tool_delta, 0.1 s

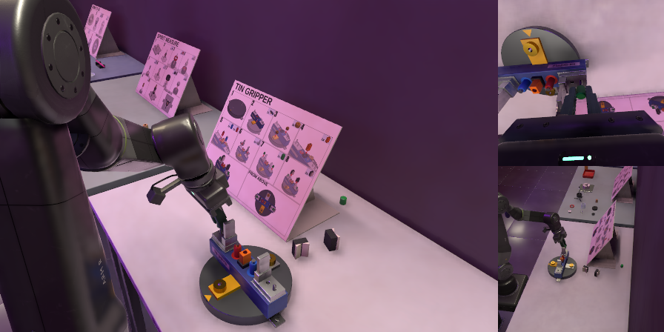R -61 498 609, 26 95 17, -57 0 82, 17. Base. Camera 613, 0 51 86, 100 0 0

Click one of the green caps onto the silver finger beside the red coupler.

R501500502500500500483 B500500500
